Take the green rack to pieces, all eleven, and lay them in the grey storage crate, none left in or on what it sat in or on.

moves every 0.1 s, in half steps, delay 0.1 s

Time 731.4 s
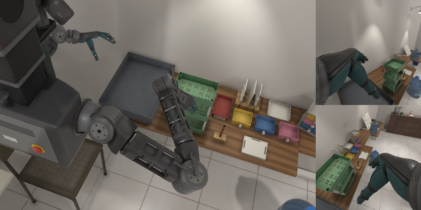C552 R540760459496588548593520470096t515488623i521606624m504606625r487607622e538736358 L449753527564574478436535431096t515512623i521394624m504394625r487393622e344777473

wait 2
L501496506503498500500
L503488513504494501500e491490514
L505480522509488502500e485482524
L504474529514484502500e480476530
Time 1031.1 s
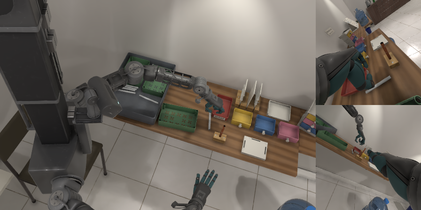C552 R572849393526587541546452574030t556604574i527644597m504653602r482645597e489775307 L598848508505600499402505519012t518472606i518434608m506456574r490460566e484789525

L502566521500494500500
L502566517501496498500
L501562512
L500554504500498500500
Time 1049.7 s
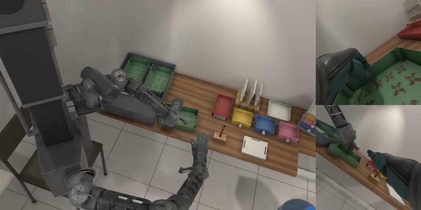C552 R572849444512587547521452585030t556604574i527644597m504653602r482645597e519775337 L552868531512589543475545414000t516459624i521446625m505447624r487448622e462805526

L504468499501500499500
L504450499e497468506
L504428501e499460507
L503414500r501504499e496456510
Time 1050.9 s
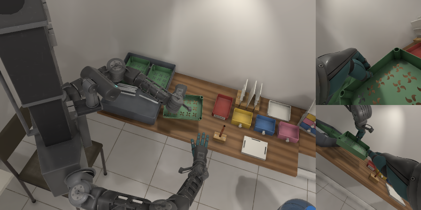C552 R571849444512587547521452585030t556604574i527644597m504653602r482645597e519775337 L553837531513589544475546415000t516459624i521447625m505449624r488452621e460789529

hold
L496498501494502500500
L490494504489506503500
L480490511482510504500
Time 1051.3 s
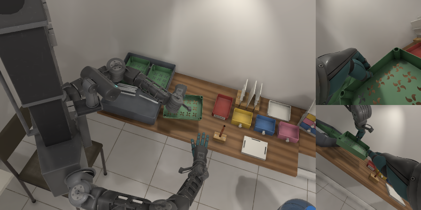C552 R572849444512587547521452585030t556604574i527644597m504653602r482645597e519775337 L553837531513590543475544414000t516459624i521447625m505449624r488452621e460789530

L469490514475514506500
L456490518472514506500
L445494521473512504500
L433500524477510506500
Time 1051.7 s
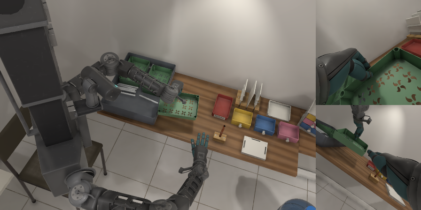C552 R572849444512587547521451585030t556604574i527644597m504653602r482645597e519775337 L546835533512596526465529411000t516459624i521447625m505449624r488452621e450787539

L421506528482510504500e415498553
L408512529486508503500e401500553
L399516532489506503500e395508548
L397516532489504503500e392512539
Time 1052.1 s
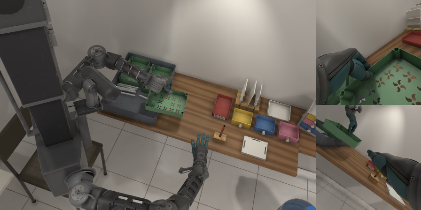C552 R572849444512587547521451585030t556604574i527644597m504653602r482645597e519775336 L529836538511599511458515410000t516459624i521447625m505449624r488452621e431788551

L397518532489504503500i498525486m500506497r500502499e385514532
L398518534492504503500e383516524
L398518534492504503500e383512512
L404516531492504503500
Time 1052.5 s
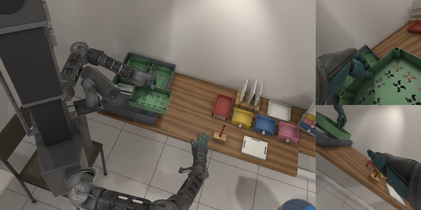C552 R572848444512587547521451585030t556604574i527644597m504653602r482645597e519775336 L507840545510599504455508411000t516460624i521447625m505449624r488452621e406791558

L414512526492504503500
L438510520494502503500
L465508513496502501500
L486502506
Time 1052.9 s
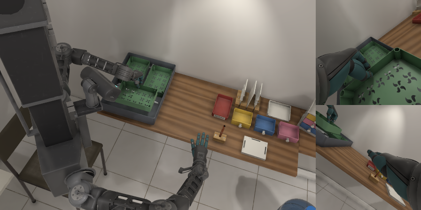C552 R571849444512587547521451585030t556604574i527644597m504653602r482645597e519775336 L488843551509600498453503412000t516460624i521447625m505449624r488452621e385794558

L496500501
hold
hold
L500508500t504459474m499505498
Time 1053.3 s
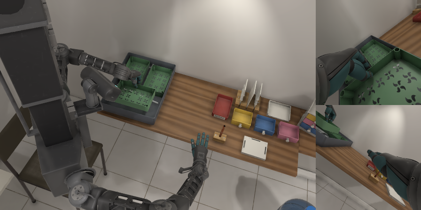C552 R572849444512587547521451585030t556604574i527644597m504653602r482645597e519775337 L486844551509600497452502412000t516460624i521447625m505449624r488452621e382794557

L500518500499498501500
L500534500
L501546499
L500558497501500501500
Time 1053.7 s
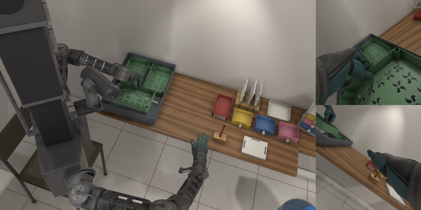C552 R571849444512587547521452585030t556604574i527644597m504653602r482645597e519775337 L486848551508600497453501412000t516459624i521447625m503449624r488452621e383795558

L500562497
L501554499499498501500
L500544500
L500534500
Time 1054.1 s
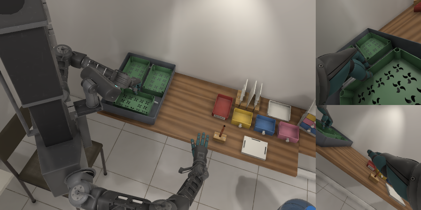C552 R571849444512587547521452585030t556604574i527644597m504653602r482645597e519775337 L487860551507600497453501412000t516459624i521447625m503449624r488452621e385797558

L500524500
L500516500
L500512500
L500508500499500501500
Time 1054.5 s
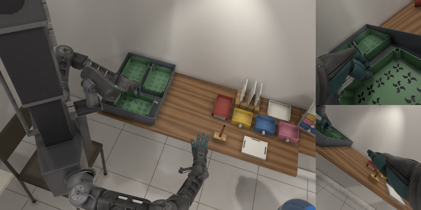C552 R571849444512587547521452585030t556604574i527644597m504653602r482645597e519775337 L486866551507600497454500411000t516459624i521447625m503449624r488452621e386798558

hold
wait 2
L500500500
L500502500t501467483i498519491m501503499
Lt500488496i499507498m500501500r500501500
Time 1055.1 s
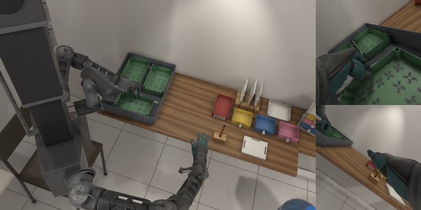C552 R571849444512587547521452585030t556604574i527644597m504653602r482645597e519775337 L486867550506600496454500411000t516459624i521447625m503449624r488452621e386798558

Lt500501500i500499500m500499500r500499500
L499502499t500503500i500497500m499497500r500497500
Lt500504500i500495500m500495500r500496499
Lt499510500i500488500m500488501r500488500
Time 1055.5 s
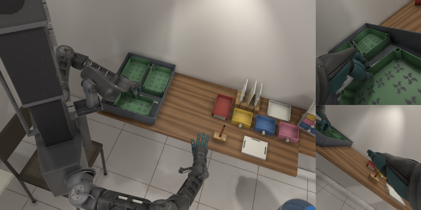C552 R572849444512587547521452585030t556604574i527644597m504653602r482645597e519775337 L486867551506600496454500411001t516462625i521445625m503448624r488450621e386798558

Li499489500r500490500
Lt499506500i500493500m501492501r500489501
Li500499500r500493501
hold
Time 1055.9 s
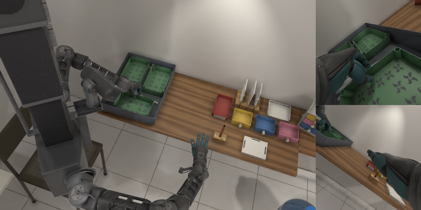C552 R572849444512587547521452585030t556604574i527644597m504653602r482645597e519775337 L486868550506600496454500411021t515471625i521434625m503436625r488439621e386798558

hold
hold
L500488500t500501500i500499500m500499500r500499500
L500474500
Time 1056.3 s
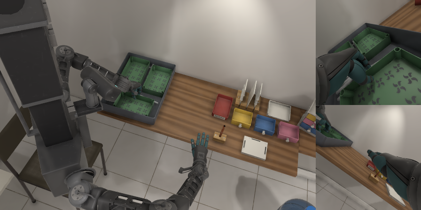C552 R572849444512587547521452585030t556604574i527644597m504653602r482645597e519775337 L486867550506600496454500411022t515472625i521435625m504435625r488434622e386798558

L500450500r500499500
L499430499500500497500t500505500i500495500m500495500r500495500
L497418492497500494500t500511500i500489500m500489500r500489500
L493414482494500491500
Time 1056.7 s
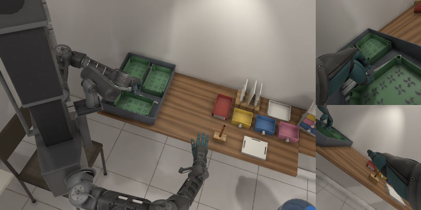C552 R572849444512587547521451585030t556604574i527644597m504653602r482645597e519775337 L486855550508600496453500411028t515475625i521432625m504431625r488431622e384797558

L487414467493500487500
L482416459490500482500
L480418452487500476500
L480420449486500474500
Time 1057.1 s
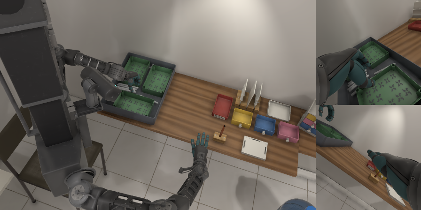C552 R572849444512587547521451585030t556604574i527644597m504653602r482645597e519775337 L484836542520598490454500411045t515483625i521423625m504423625r488423622e377795556

L482430453487500479500
L486442463490500482500
L490460476493500487500
L493476484496502493500
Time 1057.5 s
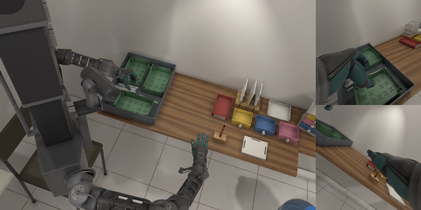C552 R572849444512587547521451585030t556604574i527644597m504653602r482645597e519775337 L481822533535592482454500411045t515483625i521423625m504423625r488423622e369794554

L497488492
L500498497499500499500
hold
hold
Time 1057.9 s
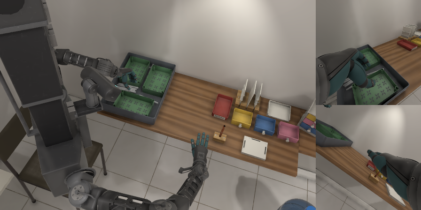C552 R572849444512587547521452585030t556604574i527644597m504653602r482645597e519775337 L480820531537591481453500412045t515483625i521423625m504423625r488423622e367794553

hold
hold
hold
hold
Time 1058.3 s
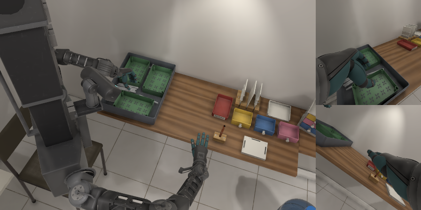C552 R571849444512587547521452585030t556604574i527644597m504653602r482645597e519775337 L480820531537591481453500412045t515483625i521423625m504423625r488423622e367794553

hold
hold
hold
hold
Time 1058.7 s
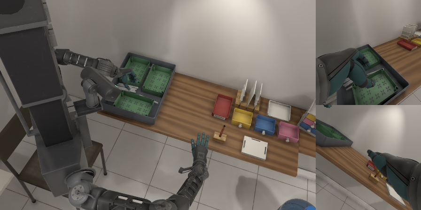C552 R571849444512587547521452585030t556604574i527644597m504653602r482645597e519775337 L480820531537591481453500412045t515483625i521423625m504423625r488423622e367794553

done
